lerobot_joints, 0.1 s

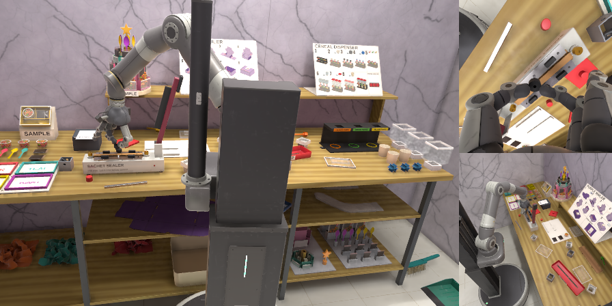R joints -57 37 -5 92 -10 55 -15, 423 497 136, 5 6 -100, 63 78 8, 16, tips 0 -22 158, 30 108 171, 0 17 160, -30 102 174. Torso joints 734. Base. Camera -1008 149 739, 91 -8 -40, -6 -100 7
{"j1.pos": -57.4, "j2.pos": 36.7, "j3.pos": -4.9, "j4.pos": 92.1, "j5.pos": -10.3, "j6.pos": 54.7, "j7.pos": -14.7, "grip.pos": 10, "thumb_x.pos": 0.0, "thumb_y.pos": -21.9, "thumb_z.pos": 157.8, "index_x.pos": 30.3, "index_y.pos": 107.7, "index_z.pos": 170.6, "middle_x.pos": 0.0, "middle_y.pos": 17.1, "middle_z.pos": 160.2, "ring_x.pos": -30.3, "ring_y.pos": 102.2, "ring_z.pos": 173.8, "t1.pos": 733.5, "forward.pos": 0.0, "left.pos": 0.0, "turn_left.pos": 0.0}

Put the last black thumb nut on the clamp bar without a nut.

{"j1.pos": -55.5, "j2.pos": 38.2, "j3.pos": -2.9, "j4.pos": 92.2, "j5.pos": -10.9, "j6.pos": 52.3, "j7.pos": -20.6, "grip.pos": 0, "thumb_x.pos": 0.0, "thumb_y.pos": -15.6, "thumb_z.pos": 154.7, "index_x.pos": 30.3, "index_y.pos": 108.6, "index_z.pos": 170.1, "middle_x.pos": 0.0, "middle_y.pos": 7.6, "middle_z.pos": 155.6, "ring_x.pos": -30.3, "ring_y.pos": 108.2, "ring_z.pos": 169.4, "t1.pos": 733.5, "forward.pos": 0.0, "left.pos": 0.0, "turn_left.pos": 0.0}
